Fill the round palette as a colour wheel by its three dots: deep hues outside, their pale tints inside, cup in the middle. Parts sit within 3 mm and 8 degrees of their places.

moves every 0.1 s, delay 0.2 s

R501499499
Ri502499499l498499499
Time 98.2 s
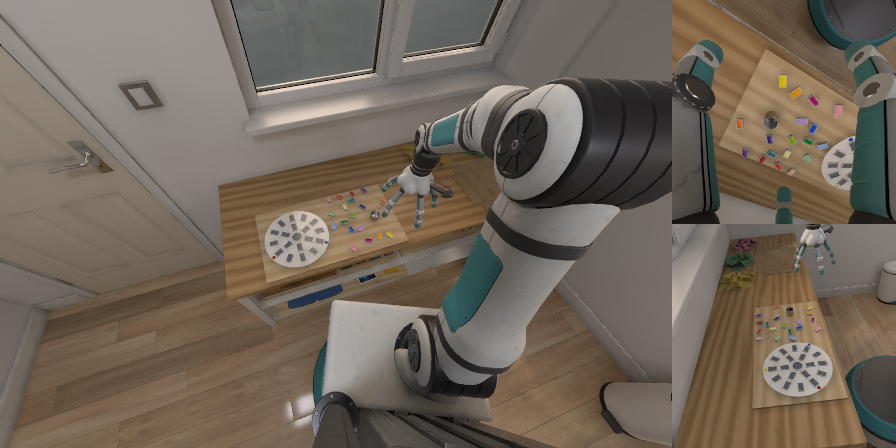C558 R558659371500600500400500509158t500410647i585472647m553573647r447573647l415472647e551535289

Ri510497495l490497495
Ri519494489l481494489
Ri518494489l482494489
Ri516495489l484495489
Ri512496490l488496490
hold
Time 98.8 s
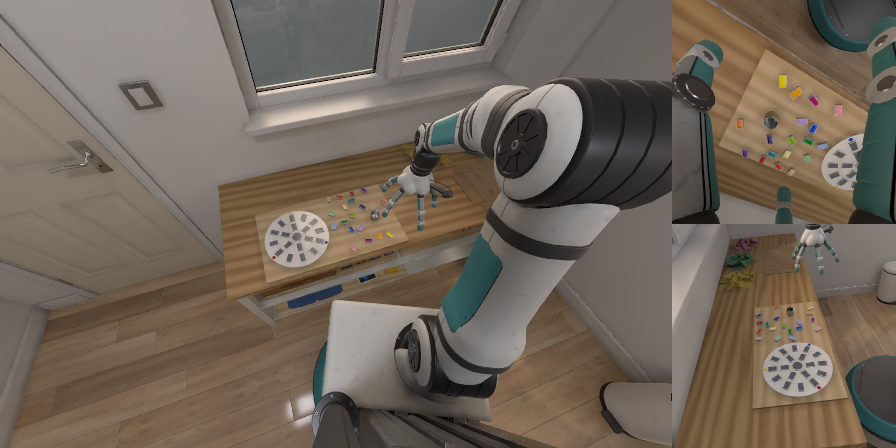C558 R558659371500600500400500509158t500410647i600467639m553573647r447573647l400467639e551535289

Ri505499496l495499496
hold
R500500501500498500500t500504500i501500500m498497500r502497500l499500500
R500502504500496500500t500507500m496494500r504494500
R500505508500494500500t500510500m494492500r506492500
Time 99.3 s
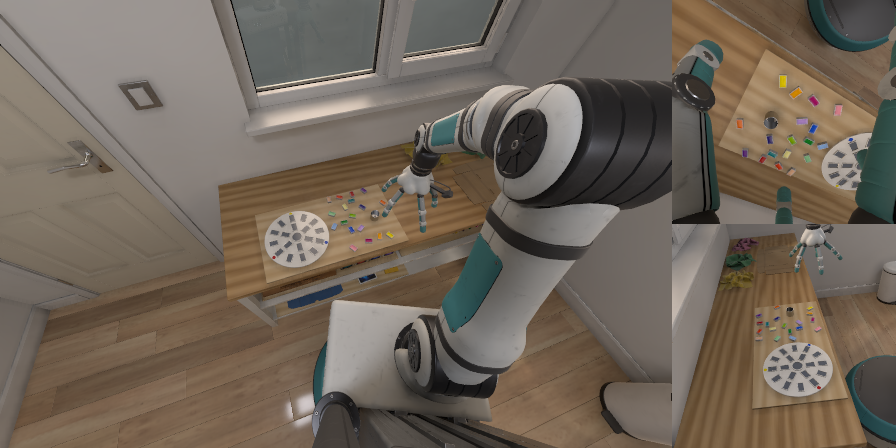C558 R558659371500600500400500509158t500410647i613464629m553573647r447573647l387464629e551535290

R499508511500492500500t500511500m494491500r506491500
R499511514500491500500t500509500m494491500r506491500
R499513516501491500500t500507500m494491500r506491500
R498515517501491500500t500505500m493491500r507491500
R498516516500491500500t500505500m493491500r507491500
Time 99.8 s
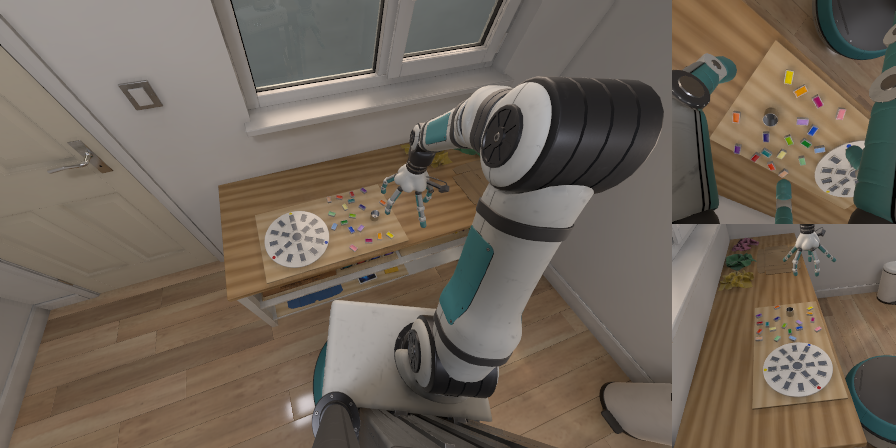C558 R558663378500600499400500495134t500425647i613464629m544560647r456560647l387464629e551538296

R499516517500491501500t500506500m493491500r507491500
R499517517501491501500t500507500m493491500r507491500
R499518516501491500500t500508500m493491500r507491500
R498519516501491500500t500508500m493491500r507491500
R498519517500491500500t500509500m493491500r507491500
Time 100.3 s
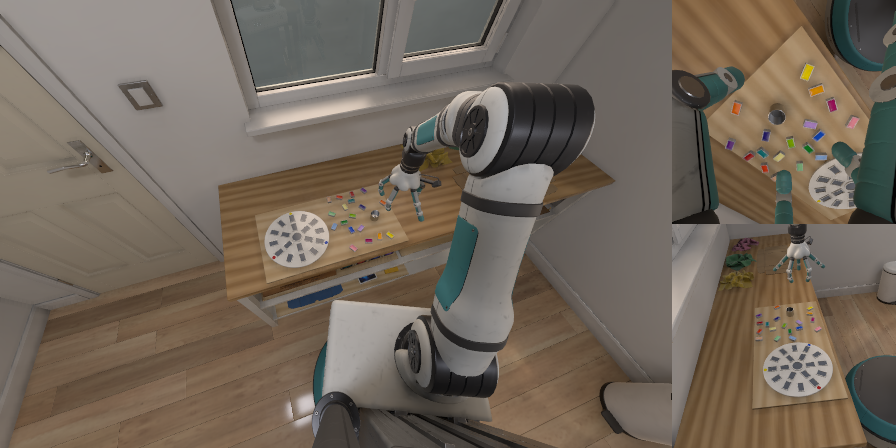C558 R556673387500600500403500477106t500434647i613464629m534547647r466547647l387464629e551545307

R498519517500490500500t500509500m493490500r507490500
R498520517501490500500t500509500m493490500r507490500
R499521517501491500500t500509500m493490500r507490500
R499521516501491500500t500510500m493490500r507490500
R499521516501491500500t500511500m493490500r507490500
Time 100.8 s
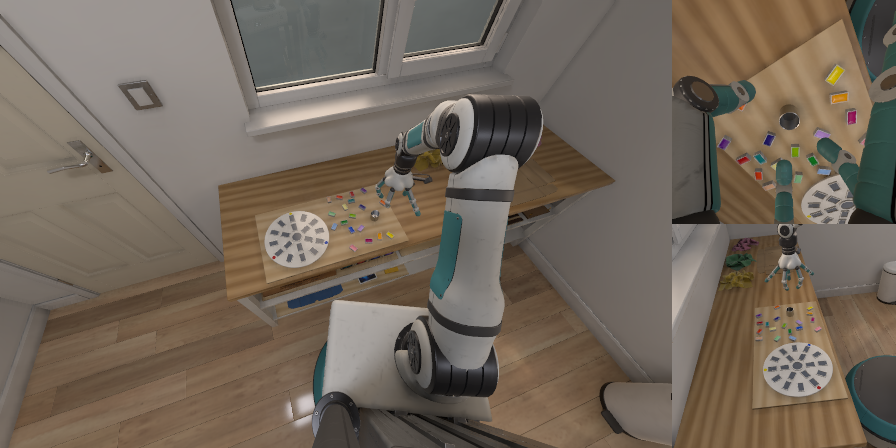C558 R555684397500600500409500460074t500447647i613464629m524534647r476534647l387464629e551554319

R499521517500491500500t500511499m493490499r507490499
R498522517500491500500t500511499m496495499r504495499
R498522517501491500500t500511500m496495500r504495500
R499522517501491500500t500512500m498497500r502497500
R499521516501491500500t500511500m498497500r502497500
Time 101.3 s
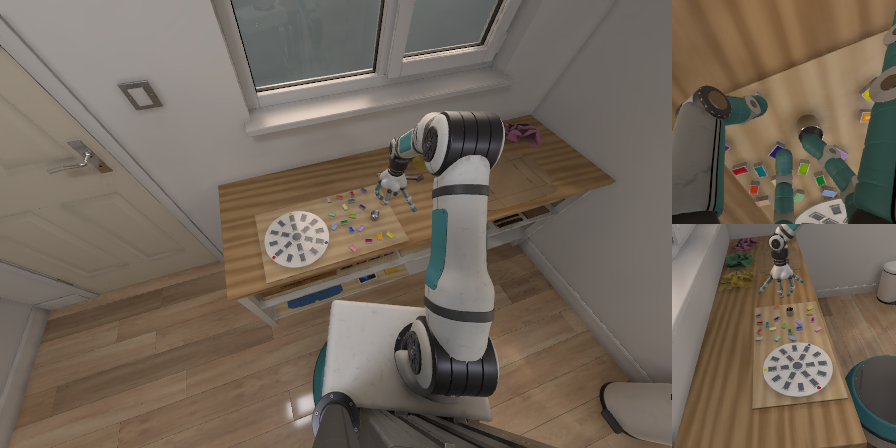C558 R554697407500600499417500444044t500464646i613464629m515521647r485522647l387464629e551567329

R498519515501491500500t500504498m497495498r503495498
R499516512500492501500t500512494i497501502m492489494r508489494l503501502
R500513508500493501500t500502500i500499500m500500501r500500501l500499500
R500508504501496500500t500502499i500499500m499499499r501499499l500499500
R500502501t500508497i497501503m496495497r504495497l503501503
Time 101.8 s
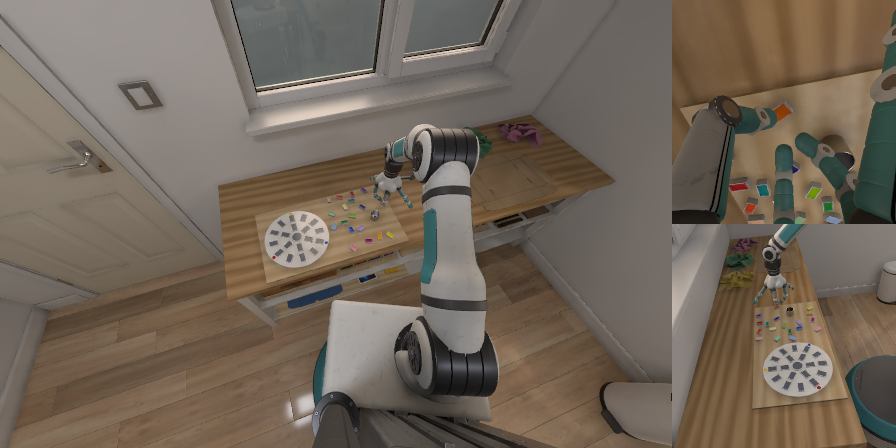C558 R553708415500600499427499431020t500479643i611464631m510513644r490513644l389464631e551579336

Rt500498502i501500499m502503501r498503501l499500499
Rt500499501i500500499m501501500r499501500l500500499
Rt500495504i502499498m505506503r495506503l498499498
Rt500498502i503499497m503504502r497504502l497499497
Ri503499497l497499497
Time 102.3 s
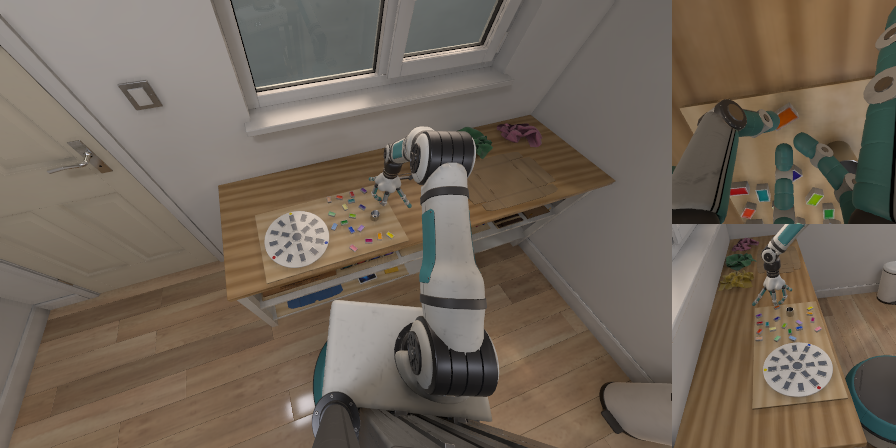C558 R553710416500600500429500430023t500479645i610464632m511515645r489515645l390464632e550582337

R501498498
Ri503499498l497499498
Ri503499497
Ri502500498l498500498
Ri501500499l499500499
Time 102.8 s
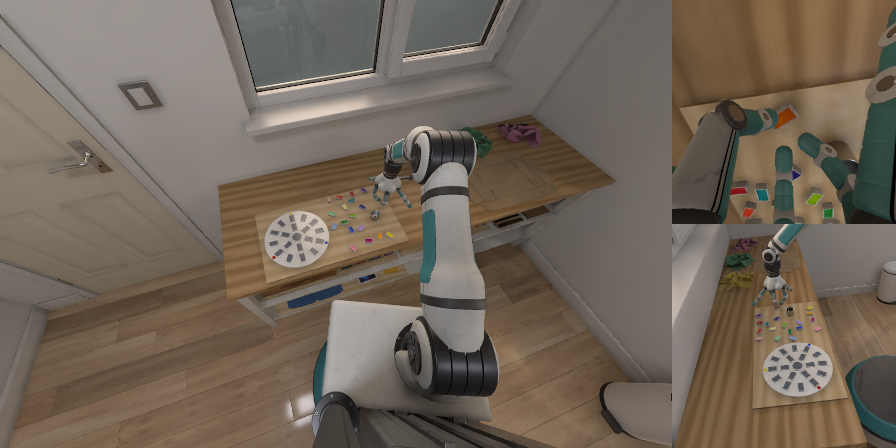C558 R553709416500600500429500430029t500477647i611464630m513518646r487518646l389464630e551581337

R501501499
R501508500
R501515500
R501515499500501500500
R501510499
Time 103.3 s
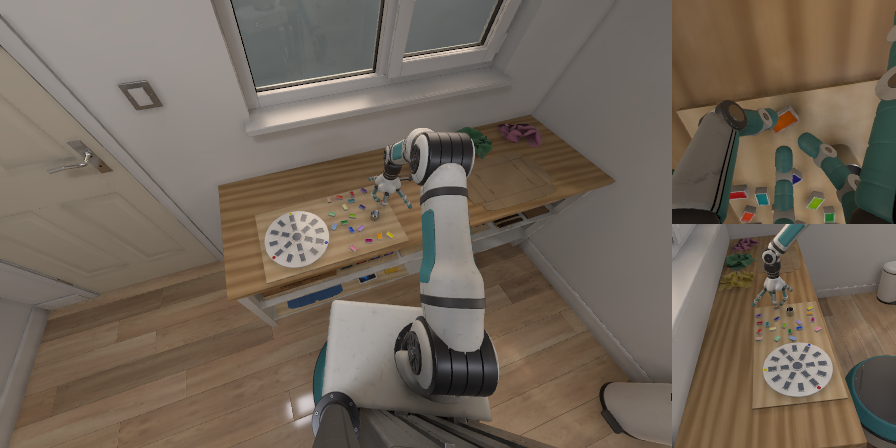C558 R553712416500600500429500430029t500477647i613463629m513518646r487518646l387463629e551583338

R501506499
R501503500
R501501500
R501501499
hold
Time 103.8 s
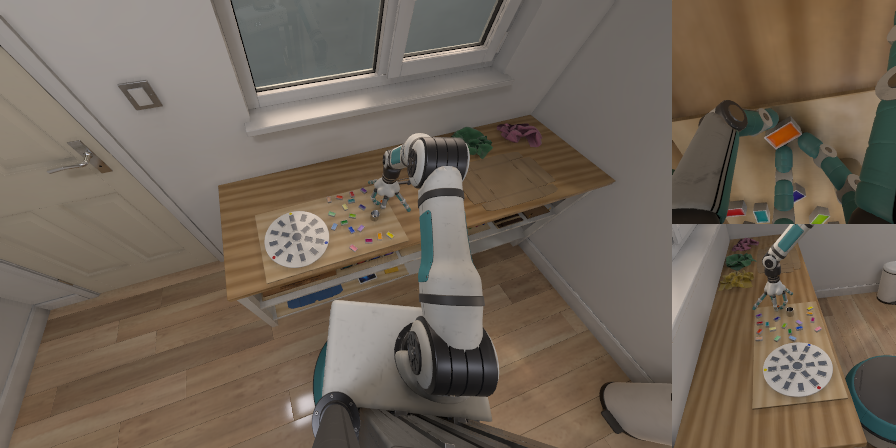C558 R553717416500600500428500430029t500478647i613463629m513518646r487518646l387463629e551587339

hold
R500499499t500502500m499499500r501499500
R500498498t500505500m497496500r503496500
hold
R501498499t500505500m497496500r503496500
Rt500504500m497496500r503496500
Rt500502499i499500501m499499499r501498499l501500501
Rt500502498i496501503l504501504
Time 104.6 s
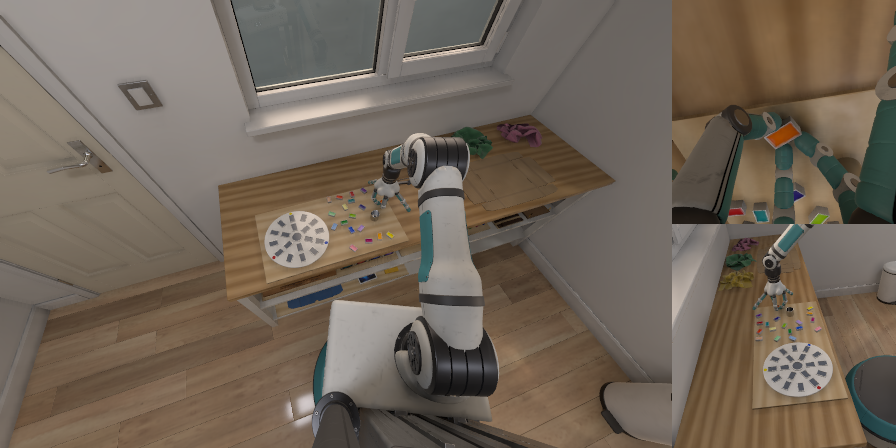C558 R553717416500600500428500430021t500482647i613463629m511515647r489515647l387463629e551586339

Ri495502505m500499498l505501504
Ri495502504r500499499l505502504
hold
Rl502501502
R500497499i499500501
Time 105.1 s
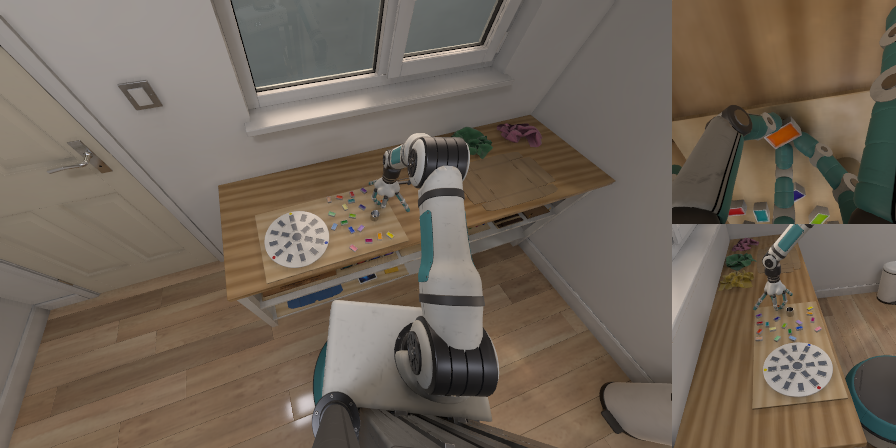C558 R553716416500600500428500430020t500483646i609465633m510515646r490515647l392465633e551586339

R500492499
R499486499
R492482496500498500500
R483480492500496500500
R471481489500494500500
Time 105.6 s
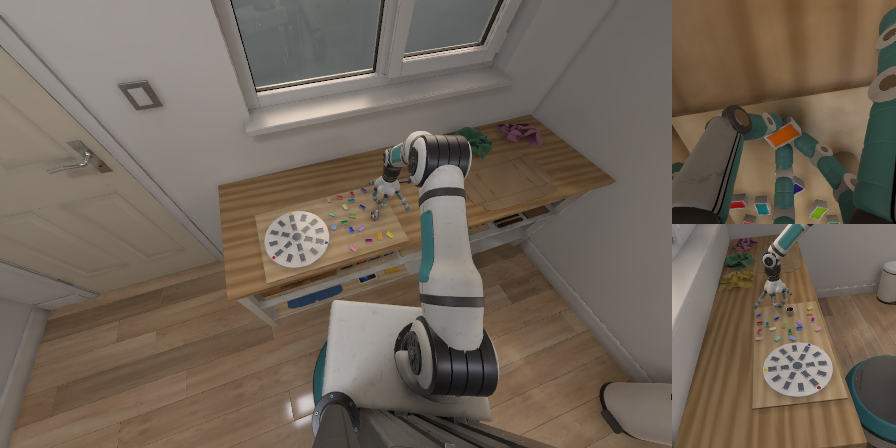C558 R553713416500600500428500430020t500483646i607465635m510515646r489515646l394466635e550584338

R461486485500493500500
R454492483500493500500
R452497482500494500500
R451499481499494501500
R450499481499493501500i499500500m501499500r500498499l501500500
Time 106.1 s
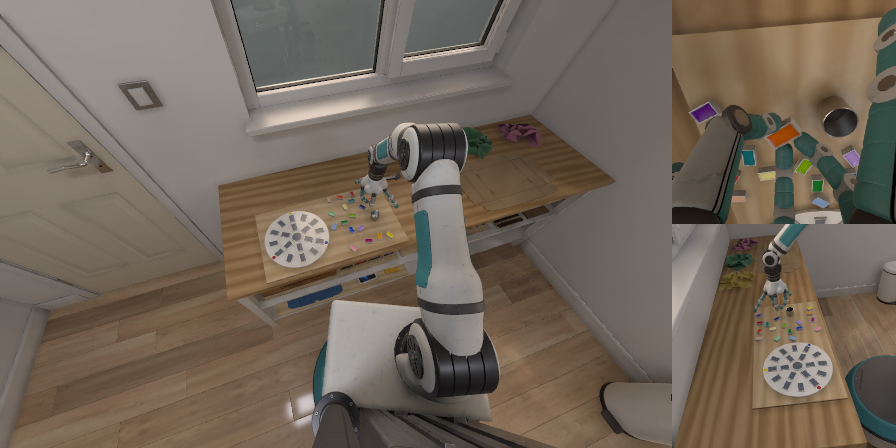C558 R535706410501600500437501423020t500483646i606465635m510515646r489515646l394466635e541575334

R450499482500493500500
R450499481500493500500
R451499481500493501500
R451499481500493501500
R450499481500493501500
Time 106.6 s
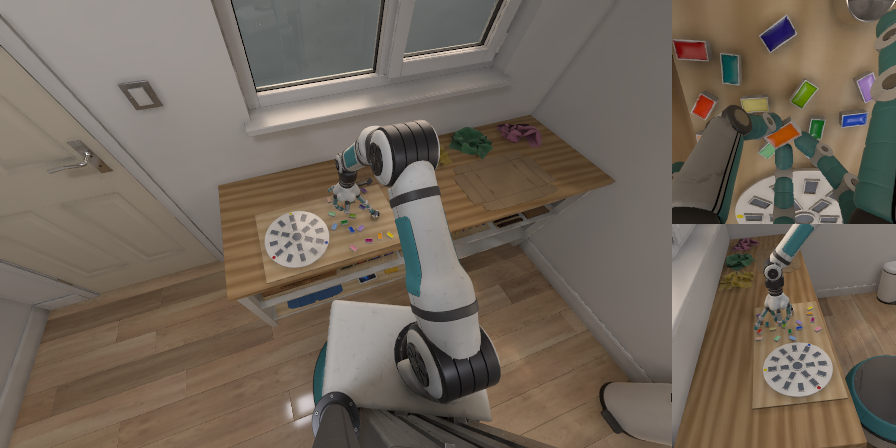C558 R507706400501600500447500415020t500483646i605466635m511515646r489515646l395466635e527572330

R450499482500493501500
R451499482500494500500
R451499481500494500500
R450499481500493501500
R450498481500493501500
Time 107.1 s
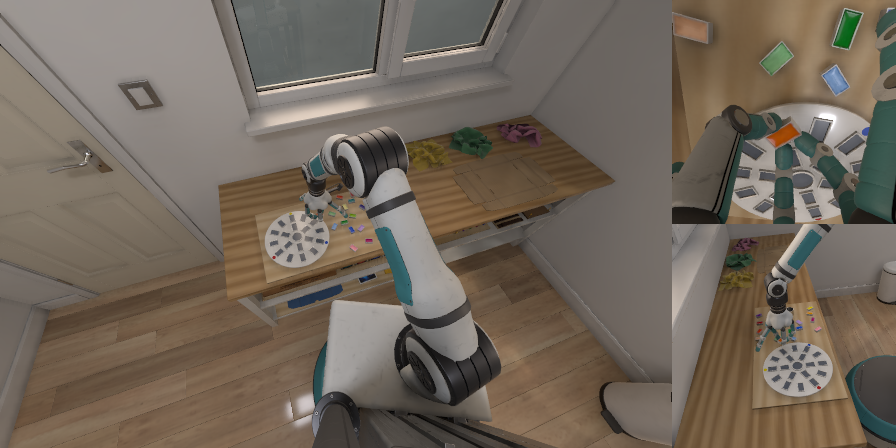C558 R479706391501600500458500409020t500483646i605466635m511515646r489515646l395466635e513573324

R450498482500493501500
R451499482500493500500
R454502483500493500500
R459505484500494501500
R468507487500495501500
